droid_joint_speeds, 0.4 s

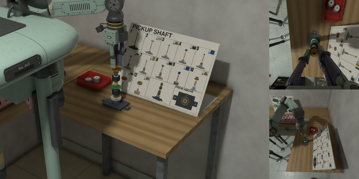R joints -64 115 67 116 57 97 -153, 600 -19 194, 0 0 -100, 100 6 0, 24. Torso joints 573. Base. Camera -683 -969 953, 73 49 -48, 56 -83 1

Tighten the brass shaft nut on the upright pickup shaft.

[0.16, -0.32, -0.16, 0.00, 0.19, 0.31, 1.80, 1.00, 0.000, 0.000, 0.000, 0.000]
